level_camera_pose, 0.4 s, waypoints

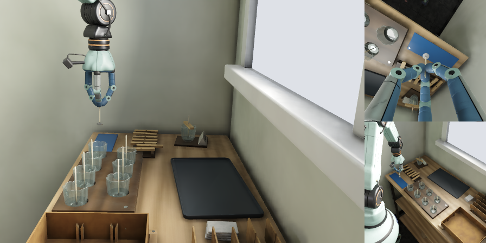R -232 242 1086, -1 100 0, -6 0 100, 0, tips 0 -7 147, 7 4 146, -7 4 146. Base. Camera 390, 1 26 97, 100 -4 0
R442560522499600500494500600000t500500500i500500500m500500500 B500500500

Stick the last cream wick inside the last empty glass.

R446563493500600500494500600000t500503499i495497497m506497497
